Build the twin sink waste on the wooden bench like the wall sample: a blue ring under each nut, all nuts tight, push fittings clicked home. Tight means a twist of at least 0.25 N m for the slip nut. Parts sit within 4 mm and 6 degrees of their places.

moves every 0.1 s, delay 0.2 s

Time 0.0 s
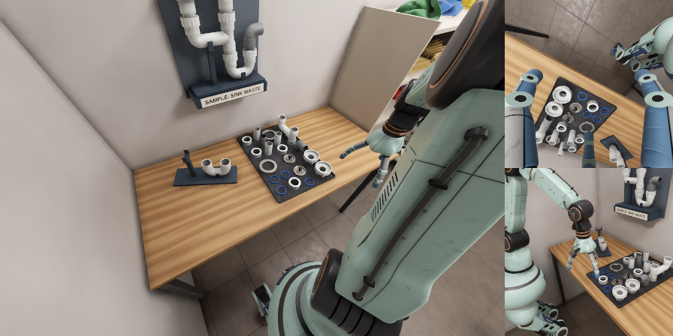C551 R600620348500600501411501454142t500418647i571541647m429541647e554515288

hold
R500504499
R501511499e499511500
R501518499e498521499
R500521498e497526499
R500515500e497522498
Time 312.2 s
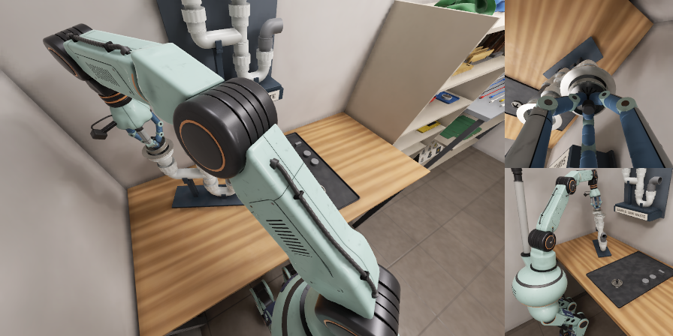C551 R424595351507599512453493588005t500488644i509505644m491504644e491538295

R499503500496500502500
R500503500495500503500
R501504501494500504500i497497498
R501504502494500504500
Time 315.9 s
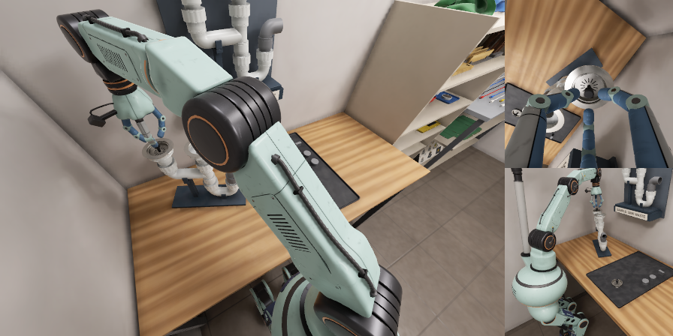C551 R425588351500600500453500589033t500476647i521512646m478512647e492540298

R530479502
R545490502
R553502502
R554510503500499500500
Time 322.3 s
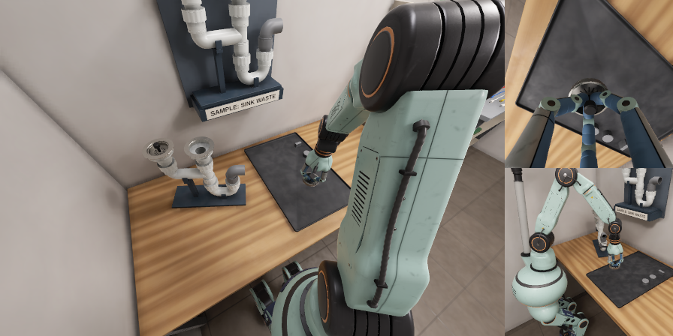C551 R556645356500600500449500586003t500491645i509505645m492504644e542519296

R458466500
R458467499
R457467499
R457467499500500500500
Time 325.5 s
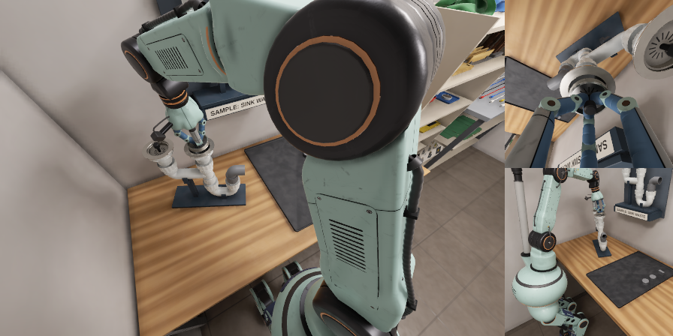C551 R457595352505598518449487585004t500491645i509505645m492505645e517518284

R500503500496500502500
R500503500494500503500
R501503501494500503500
R501505501494500503500
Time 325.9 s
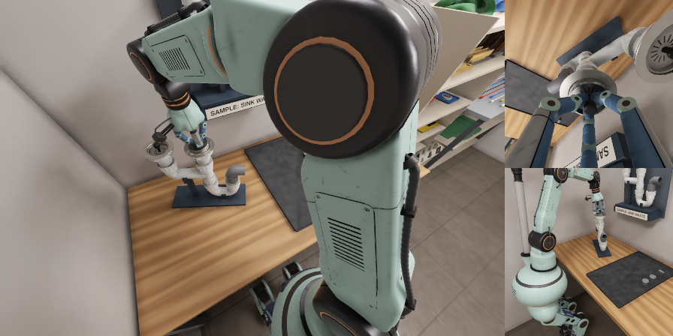C551 R457596352502599512449490586004t500491645i509505645m492505645e517519286

R501506502496500503500
R500506501497500502500
R500507500
R500508500
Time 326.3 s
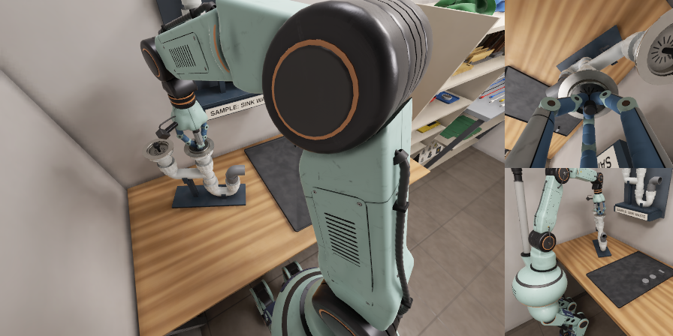C551 R457598352498600506450494586004t500491645i509505645m492505645e517520288

hold
hold
R500500500t500505498i493496496m507496496
R500499500t500502499i498499499m503499499
R500497500t500499500i501501500m499501500
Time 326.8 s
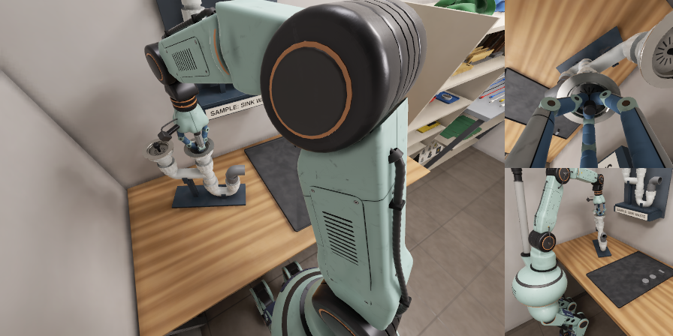C551 R457600352498600505450494586004t500491645i509505644m492504645e517520288

R500495500t500497500i502502500m497502500
hold
hold
hold
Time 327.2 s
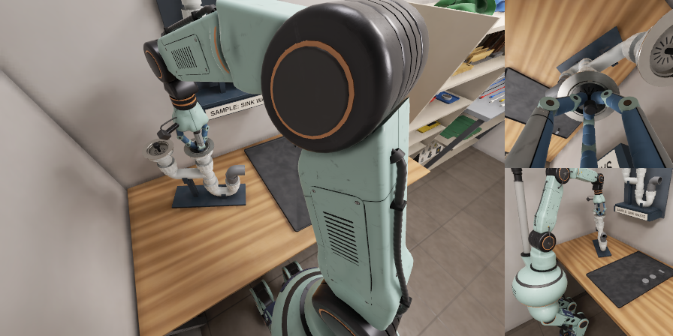C551 R457599352498600505450494586009t500488645i512507645m490506645e517520288

hold
hold
hold
R500498500t500491501i508504501m492505501
R500496500t500490501i509505501m491505501
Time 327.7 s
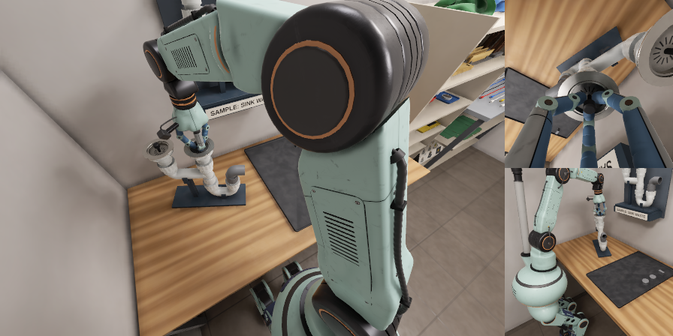C551 R457599352498600505450494586011t500487645i512507645m489507645e517520288

R500491500t500491501i508505501m492505501
R500485500t500495501i504502501
R500482500m497501501
R500484500
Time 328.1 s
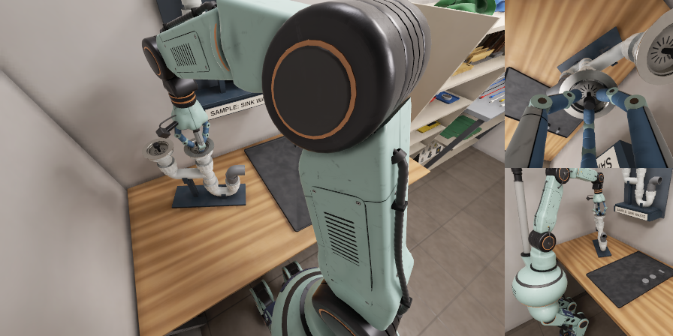C551 R457596352498600505450494586030t500477646i520512646m481511646e517519287

R500490500
hold
hold
hold
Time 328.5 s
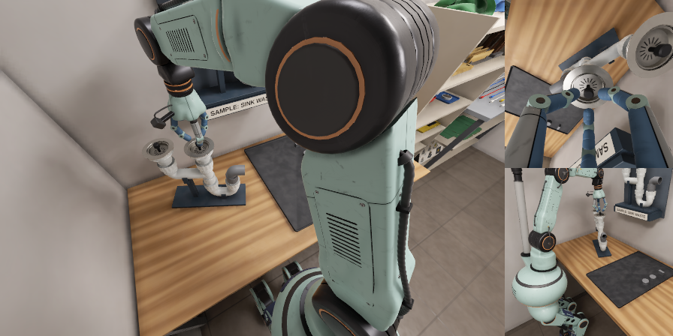C551 R457590352498600505450494586033t500476647i521512646m479512647e518519287

hold
R500494500t500488500i510506500m490506500
R501487498t500481500i516509500m484510500
R505479490499500499500
R510474482498500499500
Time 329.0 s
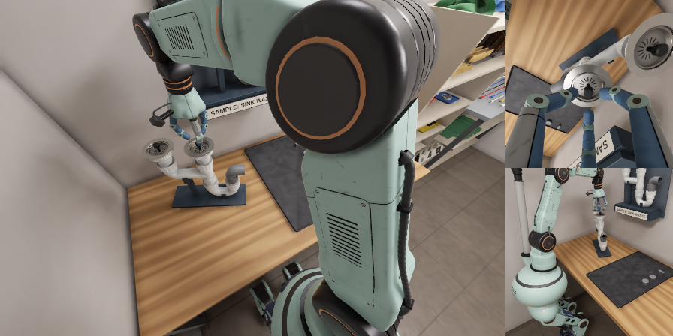C551 R457587352498600505450494586050t500466647i528516647m472516647e518519286

R514476475498500499500
R516481470498500499500
R517487467497500499500
R517492468
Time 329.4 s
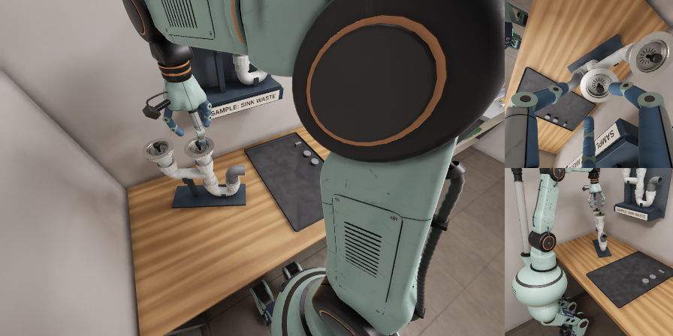C551 R463578342499600503449497586070t500457647i537521646m463522647e524514279

R513495476498500499500
R509497484
R504499493
hold
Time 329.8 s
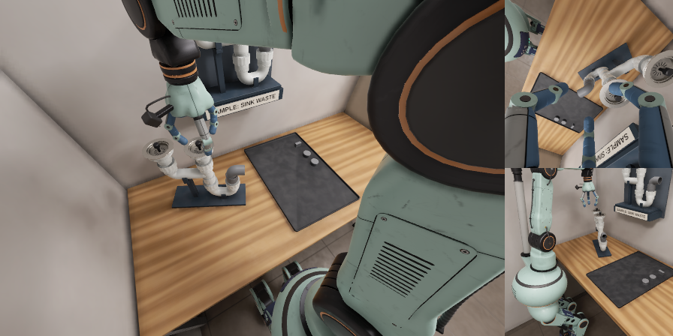C551 R468575331500600501449500586070t500457647i537521646m463522647e532511272

hold
hold
hold
hold
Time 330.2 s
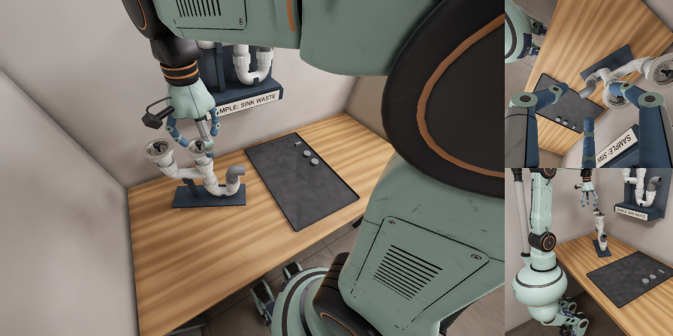C551 R469575330500600500449500586070t500457647i537521646m463522647e532511272

hold
hold
hold
hold
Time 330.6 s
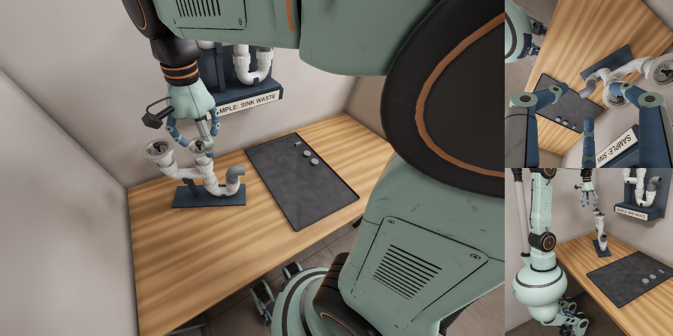C551 R469575330500600500449500586070t500457647i537521646m463522647e532511272

hold
hold
